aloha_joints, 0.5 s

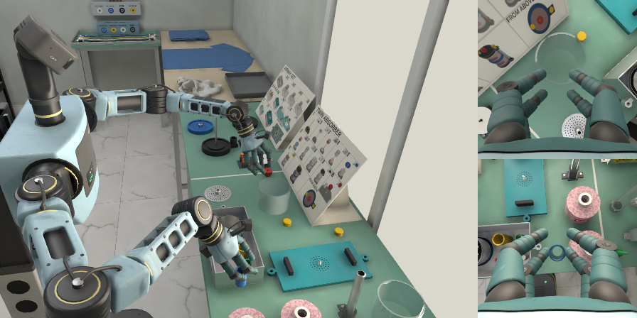R joints 89 76 -99 130 -129 68 -21, 489 -276 164, 57 -5 -82, -9 -100 1, 26, tips 18 -21 131, 19 21 131, -19 19 135, -19 -19 135. L joints 75 38 -77 69 -94 61 -107, 657 179 140, 36 -35 -87, -70 -72 0, 32, tips 19 24 131, 19 -24 132, -19 -24 131, -19 24 131. Torso joints 724. Base. Camera 315 -890 885, 20 82 -54, 98 -21 3
[1.314, 0.662, -1.338, 1.200, -1.638, 1.056, -1.864, 0.29, 0.019, 0.024, 0.131, 0.019, -0.024, 0.132, -0.019, -0.024, 0.131, -0.019, 0.024, 0.131, 1.554, 1.320, -1.720, 2.275, -2.251, 1.182, -0.374, 0.23, 0.018, -0.021, 0.131, 0.019, 0.021, 0.131, -0.019, 0.019, 0.135, -0.019, -0.019, 0.135, 0.724, 0.000, 0.000, 0.000]

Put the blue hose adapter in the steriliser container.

[1.314, 0.664, -1.338, 1.206, -1.639, 1.056, -1.860, 0.29, 0.019, 0.024, 0.131, 0.019, -0.024, 0.132, -0.019, -0.024, 0.131, -0.019, 0.024, 0.131, 1.502, 0.828, -1.730, 2.214, -2.338, 1.552, 0.219, 0.23, 0.018, -0.022, 0.131, 0.019, 0.021, 0.131, -0.019, -0.001, 0.129, -0.019, 0.000, 0.129, 0.725, 0.000, 0.000, 0.000]
